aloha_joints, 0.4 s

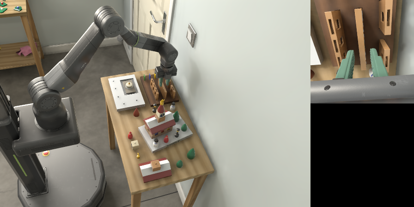R joints -14 56 64 0 60 -76, 673 88 99, -1 0 -100, 100 -1 -1, 28. Torso joints 471. Base. Camera 210 -938 1273, 24 59 -77, 95 -30 7
[-0.247, 0.985, 1.121, 0.006, 1.040, -1.322, 0.25, 0.471, 0.000, 0.000, 0.000]

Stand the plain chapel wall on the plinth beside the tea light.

[-0.250, 0.985, 1.123, 0.001, 1.034, -1.317, 0.22, 0.471, 0.000, 0.000, 0.000]
